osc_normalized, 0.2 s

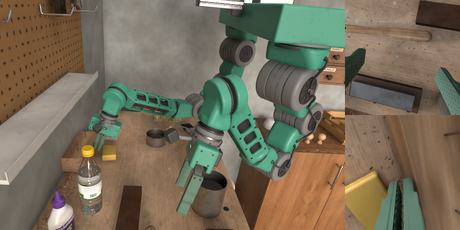R 564 17 36, 32 10 -94, 95 -1 32, 6. L 267 411 195, 29 19 -94, -5 -98 -21, 104. Base. Camera 340 841 591, -7 -91 -42, -100 4 9

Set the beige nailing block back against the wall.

[-0.098, 0.002, 0.081, 0.002, 0.010, 0.001, 0.84, 0.000, 0.000, 0.000, 0.000, 0.000, 0.000, -1.00, 0.000, 0.000, 0.000]
